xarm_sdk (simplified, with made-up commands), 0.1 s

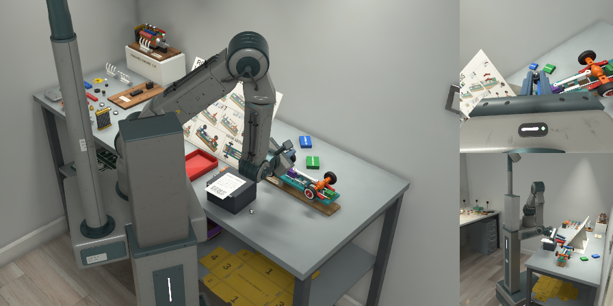R 93 -462 169, 59 -76 -28, -75 -39 -53, 13. Base. Camera -1190 162 1134, 78 -26 -57, -32 -95 0
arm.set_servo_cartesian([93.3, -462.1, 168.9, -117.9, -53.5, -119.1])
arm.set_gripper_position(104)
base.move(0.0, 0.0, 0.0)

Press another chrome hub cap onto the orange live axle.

arm.set_servo_cartesian([33.2, -463.5, 153.0, -108.2, -64.5, -131.0])
arm.set_gripper_position(4)
